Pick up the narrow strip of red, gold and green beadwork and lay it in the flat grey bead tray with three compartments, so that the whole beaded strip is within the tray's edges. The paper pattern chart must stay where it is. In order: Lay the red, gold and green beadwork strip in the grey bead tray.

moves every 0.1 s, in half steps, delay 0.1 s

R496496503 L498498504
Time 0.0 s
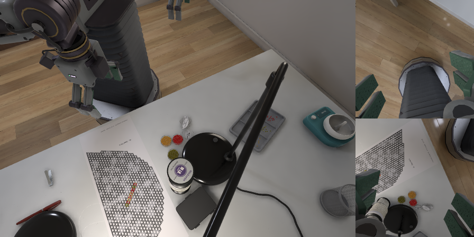C561 R446604323500600499529501596112e348565338 L497619438500600500472500404112e494582537

hold
R496500498
R495506493497498501500 L499496502
R491510487495496502500
R488516479494496504500
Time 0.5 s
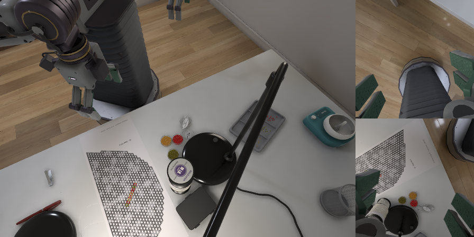C561 R446606321499600498528502596112e348565338 L497619438500600500472500404112e494582536

R485522472494494504500
R483526467493492505500e501522494
R480532463490490506500e504524493
R479538461489490508500e504526493
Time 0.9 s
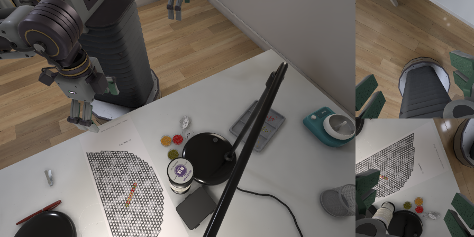C561 R443611314496600494523507597112e347569337 L497619438500600500472500404112e494582536

R476542459488488510500e504528493
R475546456487486513500e504530493
R475548456486484515500e506534492
R475552456486482515500e509542491
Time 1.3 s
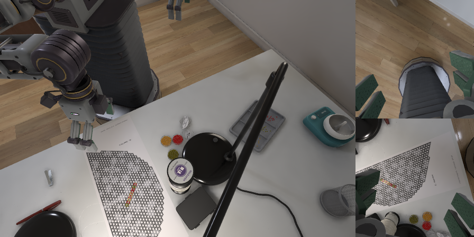C561 R439621304489598484513517598112e347574336 L497618438500600500472500404112e494582536

R475554456487480518500e509548491
R477556457486478520500e513548491
R479556461487476522500e515548492
R484554465486474524500e520552492
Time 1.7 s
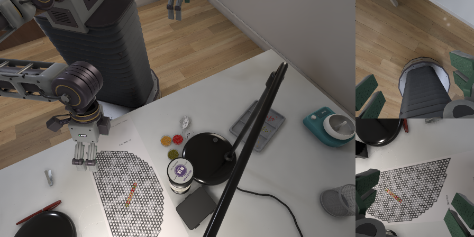C561 R434634294479594473494527596112e348581335 L497619438500600500472500404112e494582537

R487552467485472526500
R491550469485470526500
R496548473486470529500e525552495 Le498502495
R502542479486470529500e529548496
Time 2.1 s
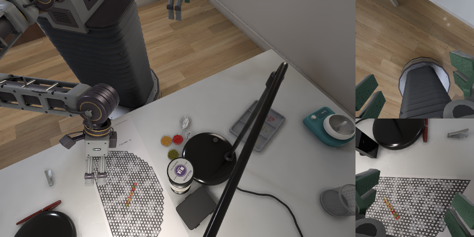C561 R432646286469586459469532590112e351590334 L497619438500600500472500404112e494582537

R509540478483464534500e533548496
R517540484485464535500e537550498
R521528488484468532500e538542499
R523522494485470530500e536534500
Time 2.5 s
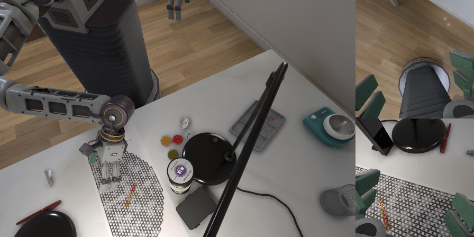C561 R434655281463573443442530576112e357599333 L497619438500600500472500404112e494582536

R527514496485470530500
R530510499485470530500
R532506503484472528500
R536500504485474526500e537522503
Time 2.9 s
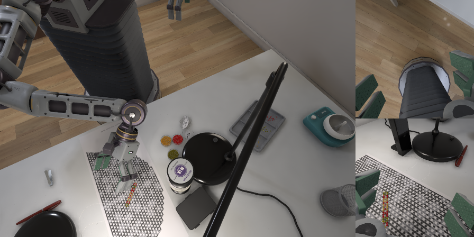C561 R440658280462557427421522558112e363605333 L497619438500600500472500404112e494582536

R535496506486476524500e535514502
R534494508486478524500e534516504
R533494510487480522500e531518504
R531492509487484518500e530514504
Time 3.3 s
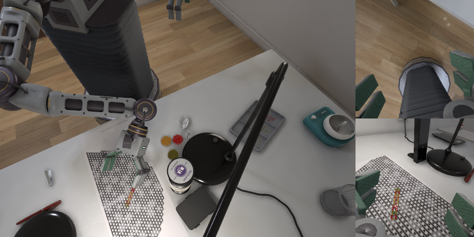C561 R448659281466542416409510541112e369609334 L497618438500600500472500404112e494582536

R529490510488486514500
R524490510491488513500
R520490510492490512500
R514492507491492509500
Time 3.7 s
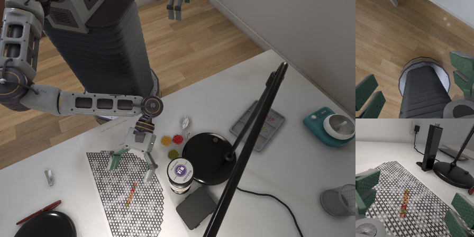C561 R454658283471532410405503532112e374611334 L497619438500600500472500404112e494582536

R510492507495494506500
R504494504
hold
hold
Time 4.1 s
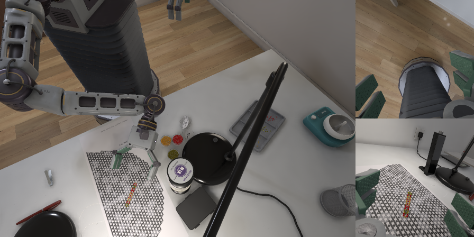C561 R456657283473528408404500528112e376612335 L497619438500600500472500404112e494582536

hold
hold
hold
R497492505
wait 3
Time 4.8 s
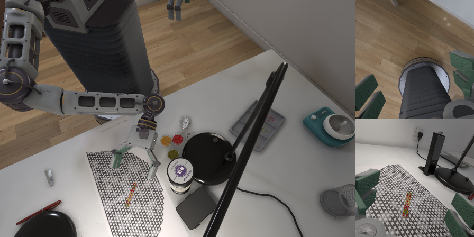C561 R456657284473528408404500528112e375612335 L497619438500600500472500404112e494582536

R501508503498500499460
R504520504498500499460
R504526504500500500460
R503528499500500500460
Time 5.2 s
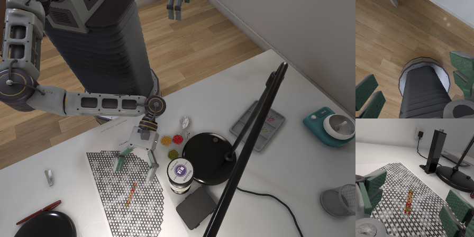C561 R457660284473527408404500528088e376613335 L497619438500600500472500404112e494582536

R500526496500500500460
R496518494500500500460
R494512495500500500468
R494508495
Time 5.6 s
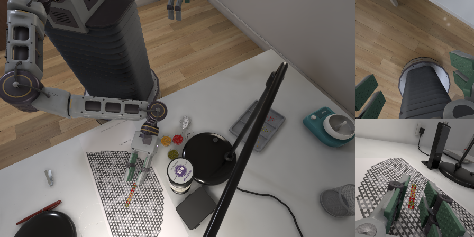C561 R457666282473528408404500529018e378615336 L497619438500600500472500404112e494582536

R496504498
R499498502
hold
hold
R497500501
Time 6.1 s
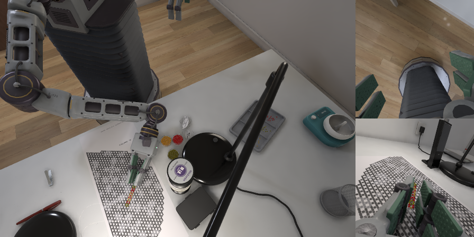C561 R456667282473528408404500529015e378616336 L497619438500600500472500404112e494582536

R496506498
R498510499
R499506502
R499502502
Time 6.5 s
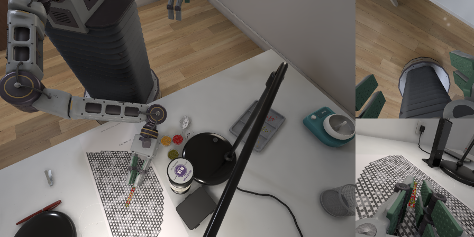C561 R456669281473528408404500529015e378616336 L497619438500600500472500404112e494582536

hold
hold
hold
hold
R497500501500500500496
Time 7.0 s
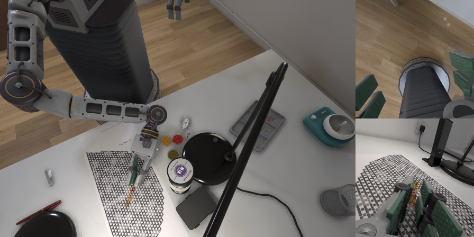C561 R456669281473527408404500529015e378617336 L497619438500600500472500404112e494582536

hold
hold
hold
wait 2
R499498502502500501503
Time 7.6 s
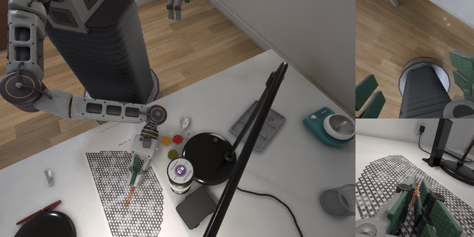C561 R456669281473527408404501529011e378617336 L497619438500600500472500404112e494582536

R499496502
R497494501
R497492501
R499492502
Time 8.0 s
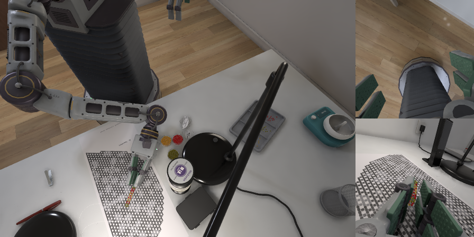C561 R456669281473528408404500529014e378617336 L497619438500600500472500404112e494582536

hold
hold
hold
R499494502500510500503
R500494500500518500500
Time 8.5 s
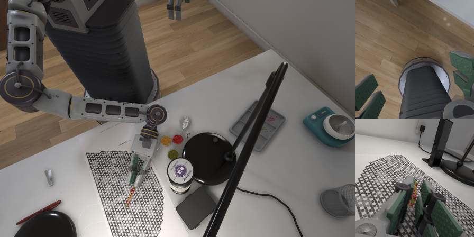C561 R456669281473528408404500529014e378616336 L497619438500600500472500404112e494582536

R502494501501522498500
R501496503501524498500
R501494503500522500500
R502494501500518500500
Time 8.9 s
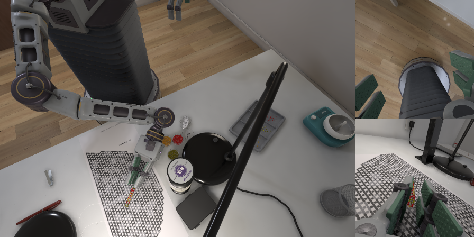C561 R456669281459529414410500543017e385620338 L497619438500600500472500404112e494582536

R500500500501512498500
R499504502
R496502503
hold
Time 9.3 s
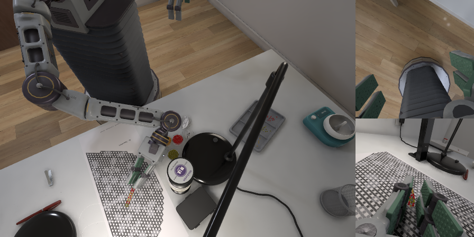C561 R457669280451529418414500552017e390621340 L497619438500600500472500404112e494582536

hold
R499498502
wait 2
R499496502
R499498502
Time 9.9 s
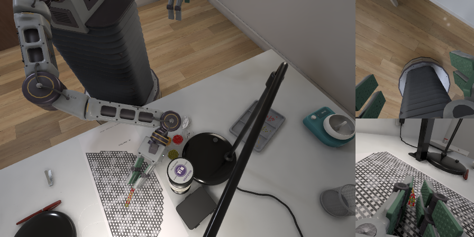C561 R457670280451529418414501551017e390621340 L497619438500600500472500404112e494582536

R499498502500500500494
hold
hold
R497498501
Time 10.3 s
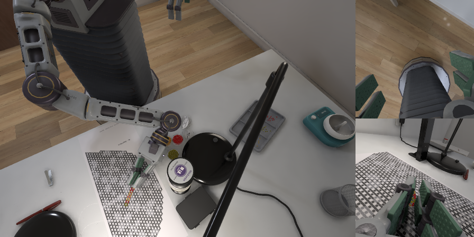C561 R457670280451529418414501551011e390621340 L497619438500600500472500404112e494582536

hold
hold
hold
hold
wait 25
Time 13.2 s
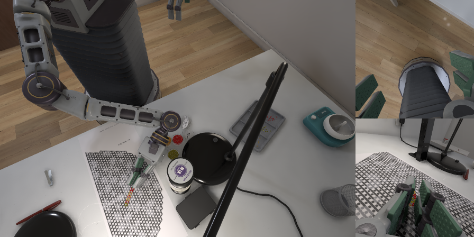C561 R457670280451529418414501551011e390621340 L497619438500600500472500404112e494582536

hold
hold
hold
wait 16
R497492501502500501500e507492499 L499498515
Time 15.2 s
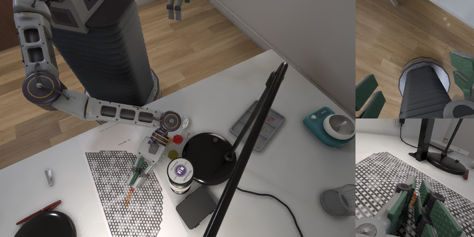C561 R457670280451529418414501551011e390621340 L497619438500600500472500404112e494582536

R497484501504500500500 L501498530
R498478499506500496500 L503498553e499480551
R496478498507500495500 L504496573e497478568
R493476496508500493500 L505494592e494490584
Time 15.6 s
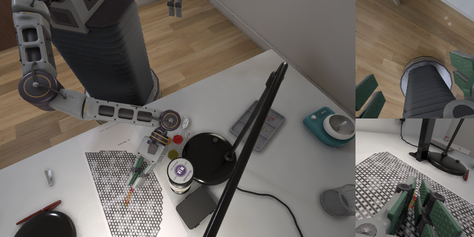C561 R457667280451533419414500551011e389619339 L498619446500600500472500404112e494580543

R496476496510500494500 L506498604
R496478496509500496500 L509498607
R496478494509500496500 L509498607
R495476493508500493500 L508498596
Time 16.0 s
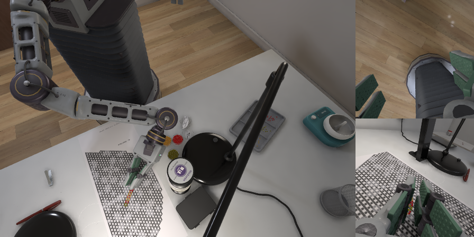C561 R456663279453540421414500551011e386617338 L499619467500600499472500404112e491580564

R493476492510500494500 L505498583
R492478489509500496500 L504498560
R494478490507500495500 L501498538
L500498518
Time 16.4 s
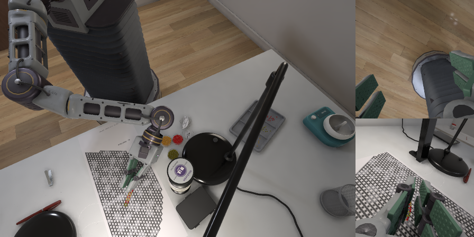C561 R455659276455547424414500551011e384614336 L500619483500600500472500404112e486582579

R497492501503500499500
hold
hold
L498496504
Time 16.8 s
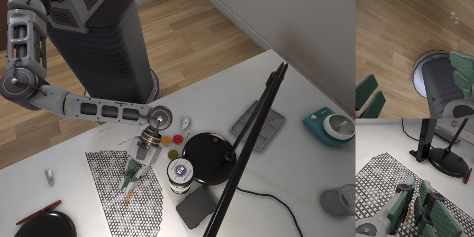C561 R455658276455549425414500551011e383613336 L500619484500600500472500404112e485582581

R499496502
L498496504
L499494506
hold
hold
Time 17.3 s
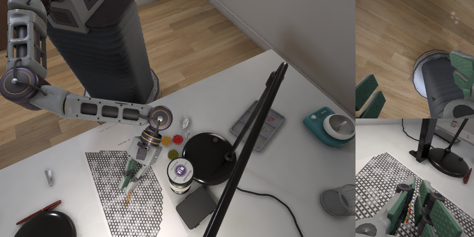C561 R455658276455549425414500551011e383613336 L500618484500600500472500404112e485582581

hold
R500500504496496503510
R501504507494494504500
R502508510489490504500
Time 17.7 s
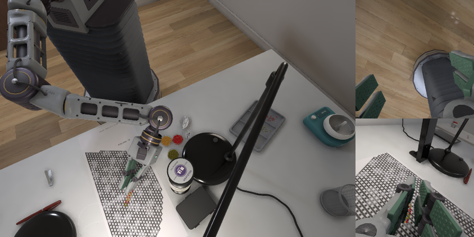C561 R455658276456548424414500550012e383613336 L500618485500600500472500404112e485582581

R502510510488488505500
R501514512487486507500
R501516512486486506500
R501518512486488506500
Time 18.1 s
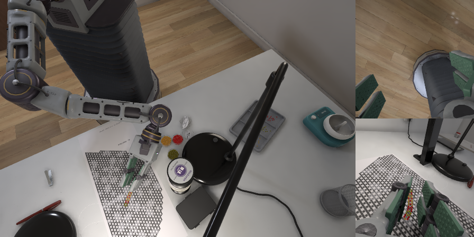C561 R455661278461540417410500543021e381614336 L500618485500600500472500404112e485582581

R500516509488490505500
R500516509489490504500
R501516507492492503500
R499514506495494502500
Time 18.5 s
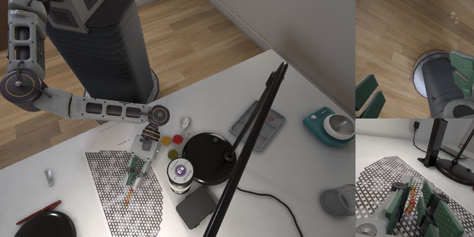C561 R456666279467530411406500535021e380616336 L500618485500600500472500404112e485582581

R500512504497496501496
R498506504
R496500503500500500495
R494496504
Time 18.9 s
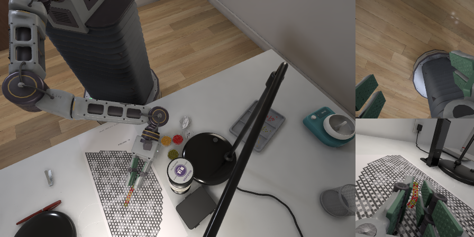C561 R456669280469528409405500532017e380617337 L500618485500600500472500404112e485582581

hold
R496496504
R498496504
hold
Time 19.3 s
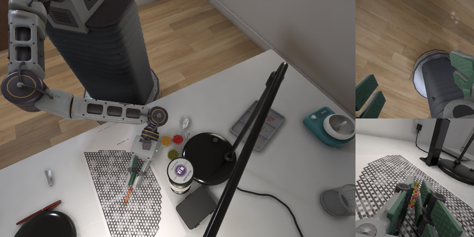C561 R455669280469528409405500532013e379617336 L500618485500600500472500404112e485582581

hold
R500496500500500500503
R503496499
R507496499
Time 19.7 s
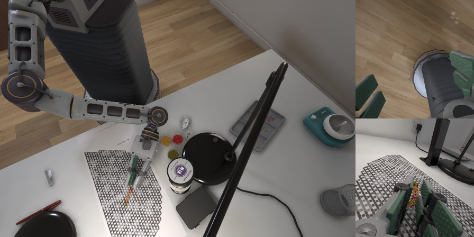C561 R455669280469528409405500532016e379617337 L500618485500600500472500404112e485582581

R512496499
R508494502499500497500
R501492503497500496500
R496494500
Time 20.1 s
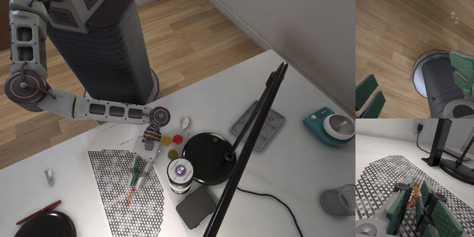C561 R457669280469528409405501532016e381618337 L500618485500600500472500404112e485582581

hold
R496496503
R496494504
R495494506
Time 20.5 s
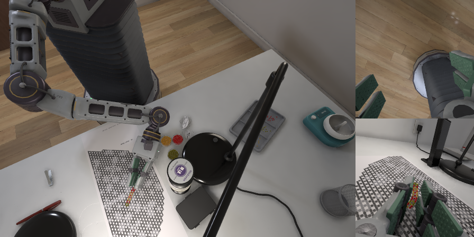C561 R457669280469527409405501532016e381617337 L500618484500600500472500404112e485582581

R494496508
hold
hold
hold
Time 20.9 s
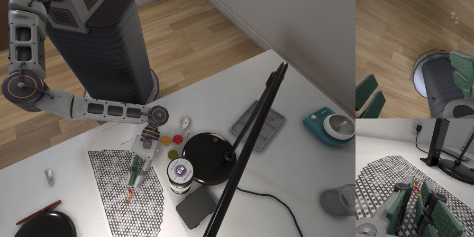C561 R456669281469527409405501532016e380617337 L500618485500600500472500404112e485582581

hold
hold
hold
hold
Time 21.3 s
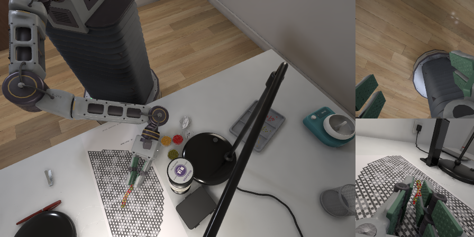C561 R456669281469527409405501532016e380617337 L500618485500600500472500404112e485582581

hold
hold
hold
hold
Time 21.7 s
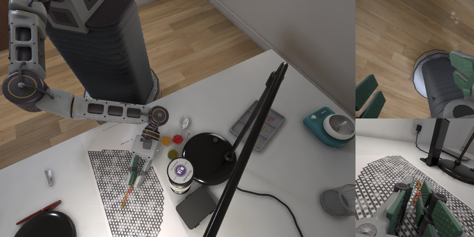C561 R456669281469527409405501532016e380617337 L500618485500600500472500404112e485582581

hold
hold
hold
R498496504
R495496506
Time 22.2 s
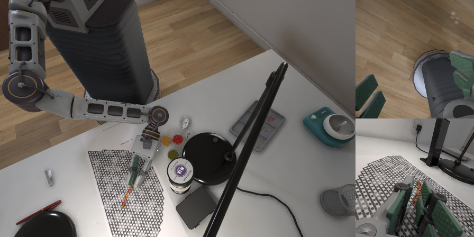C561 R456669281469527409405501532016e380617337 L500618485500600500472500404112e485582581

R489496508500498500500
R484496505500494500500
R486496497
R491496491
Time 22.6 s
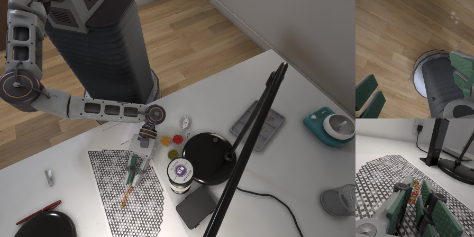C561 R454669281472527408404501530016e377616336 L500618485500600500472500404112e485582581

R495496493
hold
R499496502
hold
R499496502
